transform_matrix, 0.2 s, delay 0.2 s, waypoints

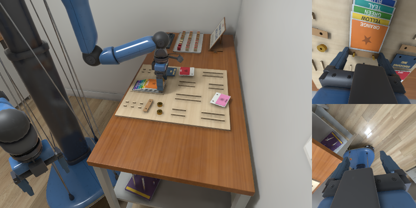R 474 -166 90, 0 0 -100, 0 -100 0, 94. L 291 453 46, 0 0 -100, -59 81 0, 89. Base. Camera 940 -117 626, -60 48 -64, 66 75 -5
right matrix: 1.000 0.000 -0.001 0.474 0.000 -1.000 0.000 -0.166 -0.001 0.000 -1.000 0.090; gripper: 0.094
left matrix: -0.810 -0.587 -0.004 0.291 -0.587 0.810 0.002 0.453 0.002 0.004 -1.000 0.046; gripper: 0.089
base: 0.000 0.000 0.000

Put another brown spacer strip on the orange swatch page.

right matrix: 1.000 0.000 0.000 0.474 0.000 -1.000 0.000 -0.166 0.000 0.000 -1.000 0.090
left gripper: 0.094
